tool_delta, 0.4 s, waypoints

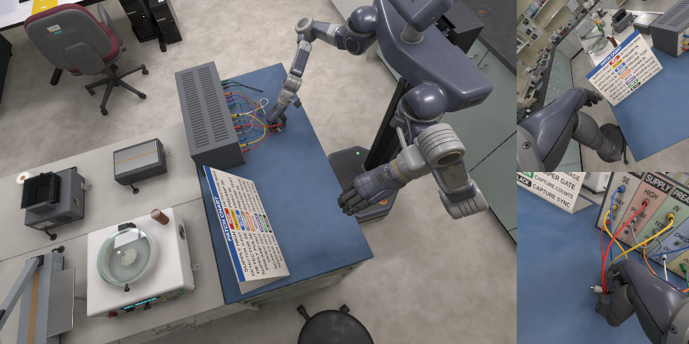R -46 1138 810, 10 97 -24, -92 0 -39, 0, tips 17 35 106, 21 56 107, 7 43 67, -9 40 60, -20 39 54. L 188 733 295, 0 100 0, 97 0 26, 96, tips 15 12 123, 21 -106 124, 4 -106 125, -13 -107 122, -28 -104 102. Base. Camera 1994, -11 88 46, 99 12 0

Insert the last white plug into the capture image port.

R498499500t503518490i502483489m500501496r500501497l500501498 L500500500 B500500500
